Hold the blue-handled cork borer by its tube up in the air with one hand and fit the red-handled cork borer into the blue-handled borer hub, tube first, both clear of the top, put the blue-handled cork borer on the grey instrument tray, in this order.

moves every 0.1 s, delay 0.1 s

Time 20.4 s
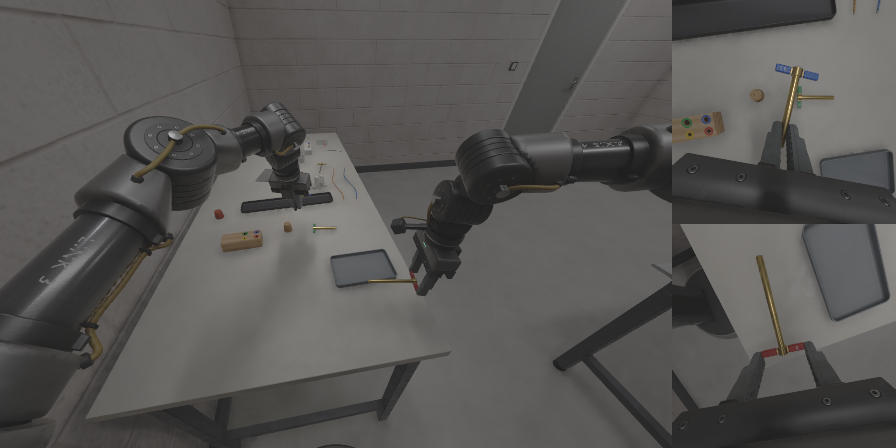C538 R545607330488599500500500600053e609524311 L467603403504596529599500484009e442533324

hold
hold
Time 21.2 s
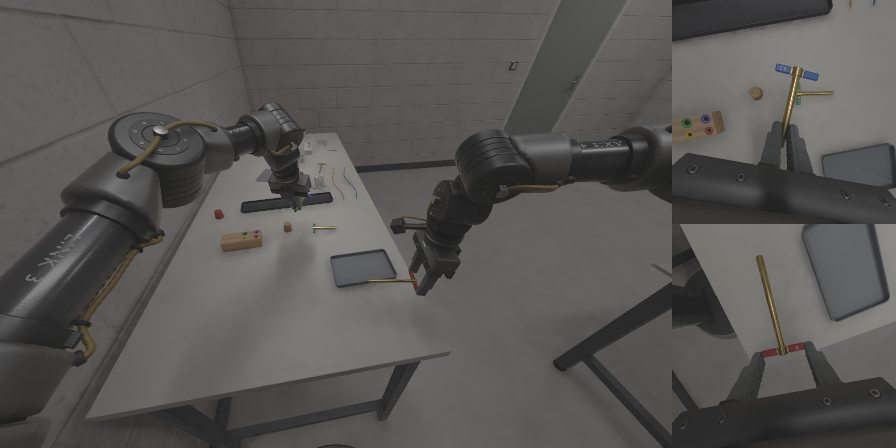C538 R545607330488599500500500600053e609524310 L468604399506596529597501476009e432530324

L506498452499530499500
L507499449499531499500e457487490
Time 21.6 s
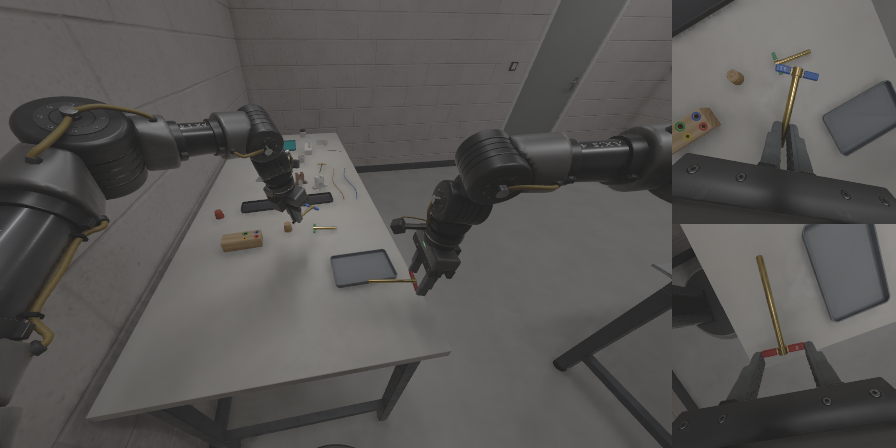C538 R545607330488599500500500600053e610524311 L471603379517596524579501439009e414525320

L507499447498532500500
R499500500 L506500447498532500500
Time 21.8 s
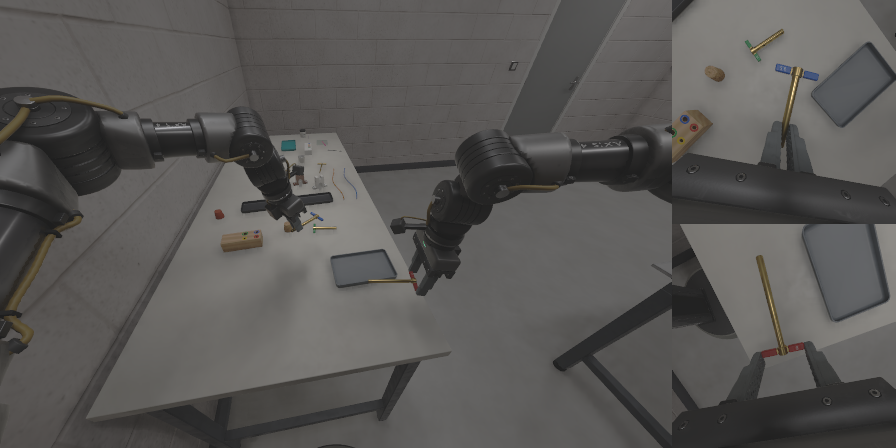C538 R545607330488599500500500600053e610524311 L472602369522596519564501423009e408523318

R494500498 L506499447499533500500e483491491
R488500496 L506498448499532500500
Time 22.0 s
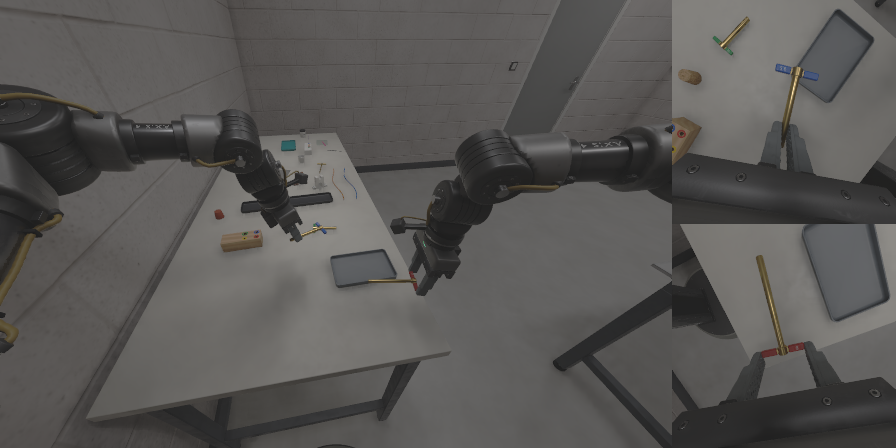C538 R545607330488599500500500600053e609524311 L473603358525596513545500411009e404522316

R481500495 L507499451499529501500
R477500495501499500500 L509500457499525501500
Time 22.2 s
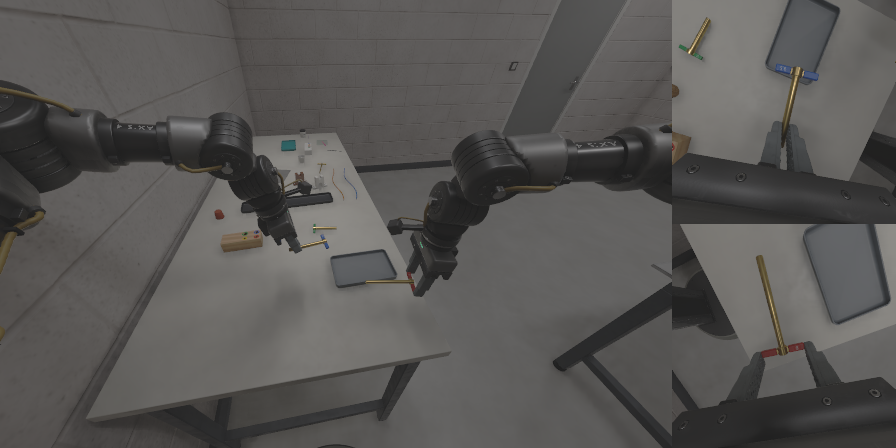C538 R542608330488599500500500600053e606524313 L475602347527596507524500403009e402521315

R477500497 L513500471499518500500
R481500498 L516500483499511500500
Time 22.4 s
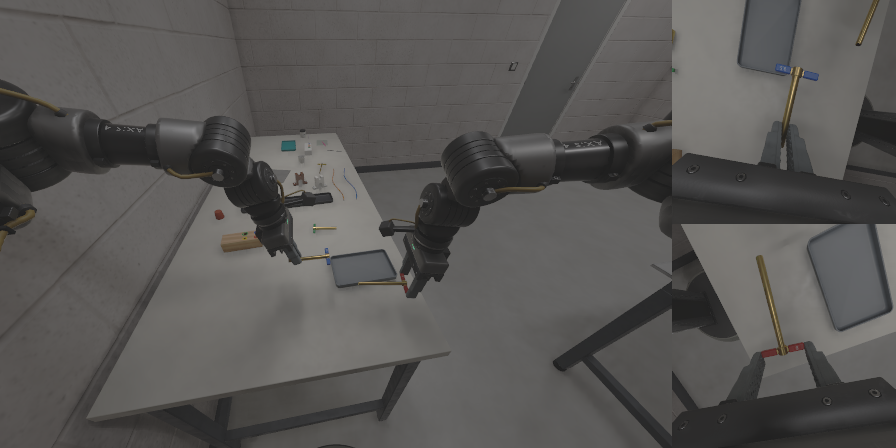C538 R537608329488599500499499600053e602523315 L477602339527596503508500400009e402520315

R487500499 L515500493
R493500500 L511499498
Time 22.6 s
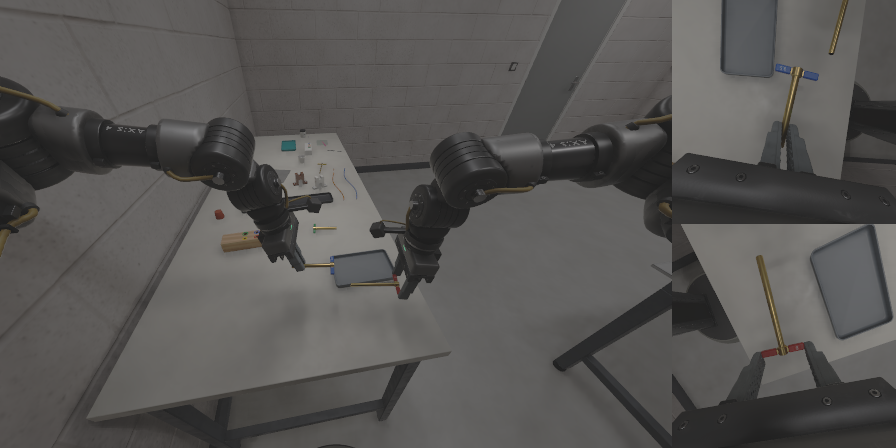C538 R534608328488599500499499600053e600523315 L479602337528596501503500400009e404520315

R496500500
L501500500
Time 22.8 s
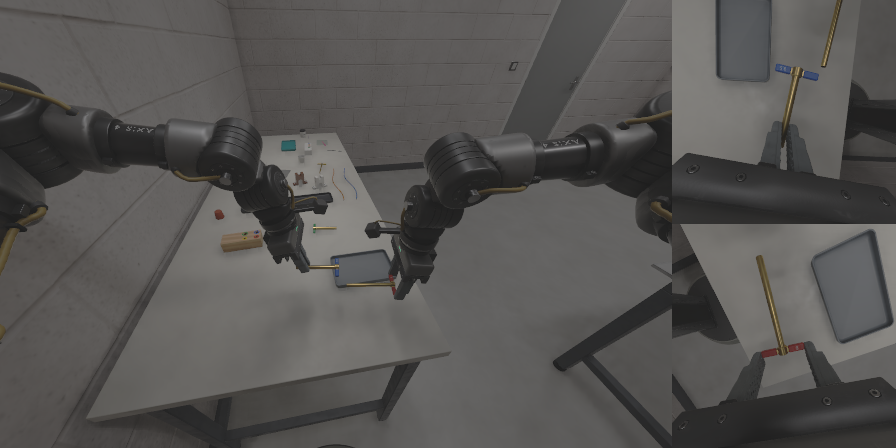C538 R532608328488599500499499600053e598523316 L482602337527596500502500400009e406520316

hold
L500500500
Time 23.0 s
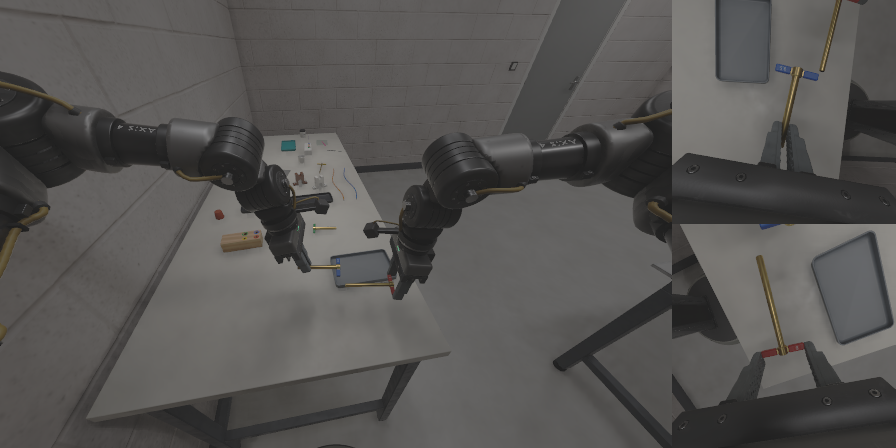C538 R532608328488599500499499600053e598523316 L482602337527596500502500400009e406520316

hold
R501496505
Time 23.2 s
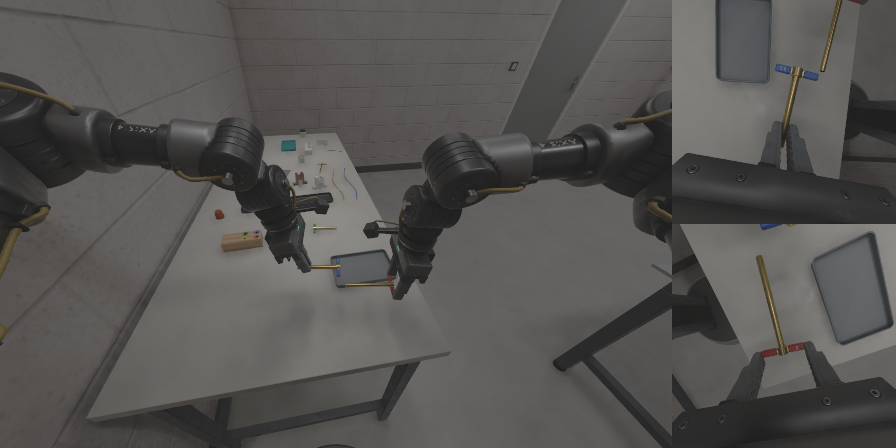C538 R532608328488599500499499600053e598523316 L482602337527596500502500400009e406520316

R500491515
R499489521
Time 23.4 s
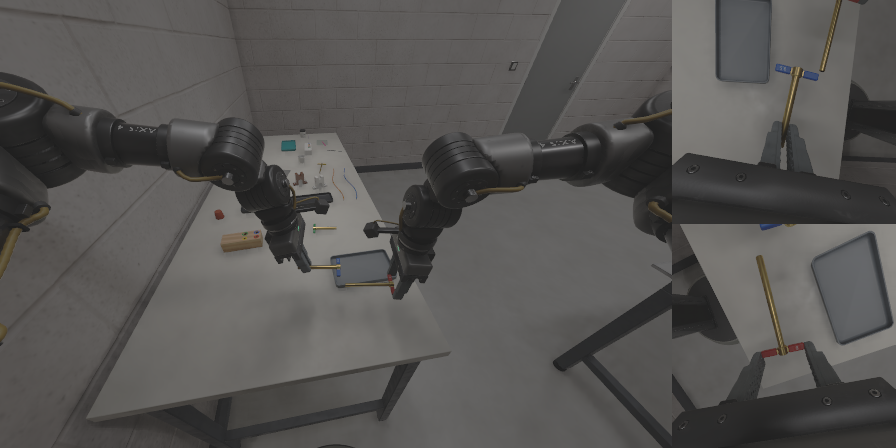C538 R532607330488599500499499600053e598523316 L482602337527596500502500400009e406520316

R498490520
R497492515
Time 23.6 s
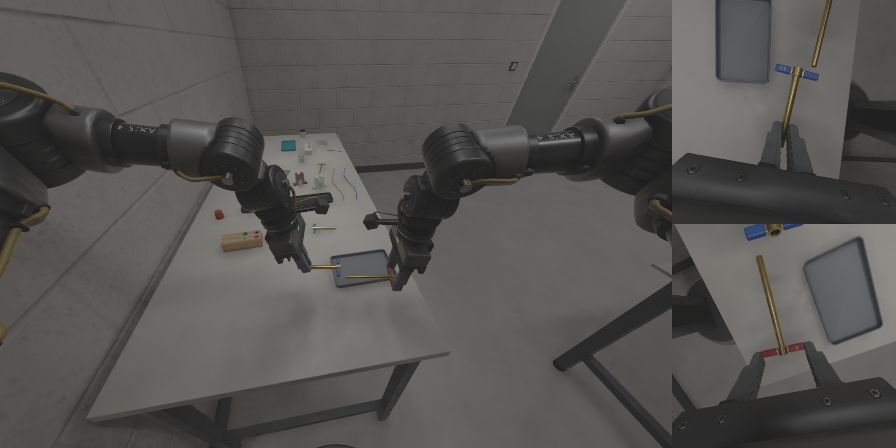C538 R532605334488599500499500600053e597522316 L482602337527596500502500400009e406520316

R495495508
R496498503
